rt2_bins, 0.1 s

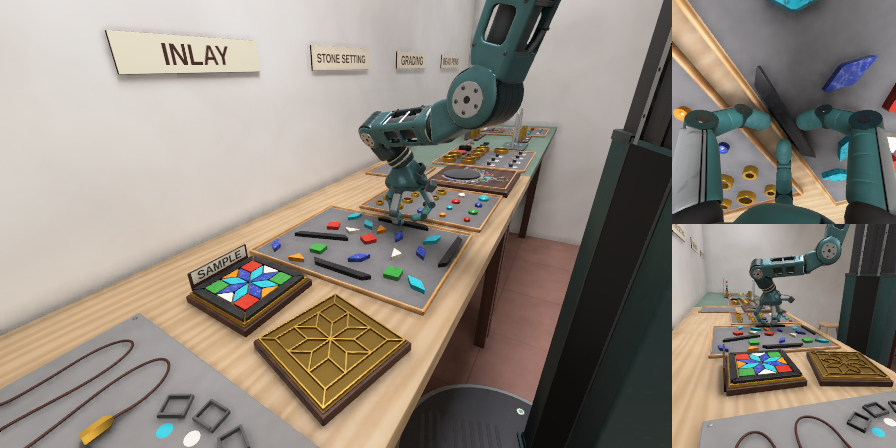R 276 -230 11, 0 0 -100, 98 20 0, 33, tips 0 -25 136, 21 12 136, -22 12 137. Base. Camera 225 534 352, 27 -87 -41, -96 -27 -5

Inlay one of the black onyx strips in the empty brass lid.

0 129 131 127 128 128 128 198 128 128 128 128 128 128 128 128 128 128 128 128
